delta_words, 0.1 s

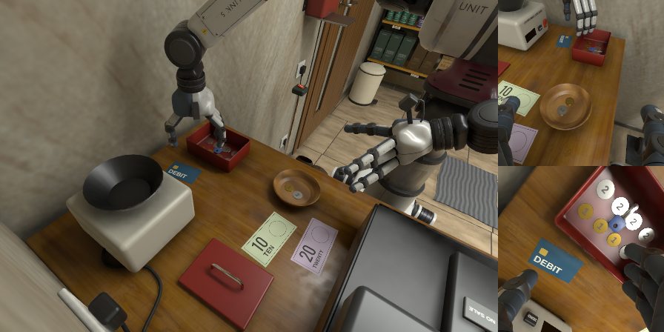R -103 429 515, 1 100 1, 97 -1 26, 94, tips 0 -57 145, 23 54 147, 0 55 147, -23 54 147. L 241 354 424, -82 50 28, 33 1 94, 126, tips 0 76 145, 23 -103 129, 0 -74 147, -23 -103 129. Camera 517, 5 71 71, 100 -7 0

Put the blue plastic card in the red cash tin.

R left 18 down 6 near 18 cw 15 close 4t500502500i500499500m500497500r500498500 L right 0t500500500i500500500m500501500r500500500
